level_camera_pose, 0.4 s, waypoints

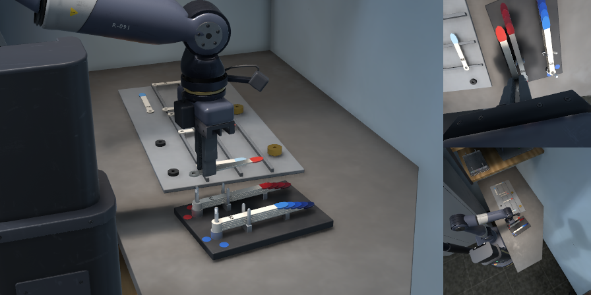R -30 529 1038, 0 100 1, 43 0 -90, 11. Base. Camera 1402, 0 43 90, 100 1 0
R493632509500600501543500410011 B500500500

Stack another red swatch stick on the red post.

R494634506500600500543500410000
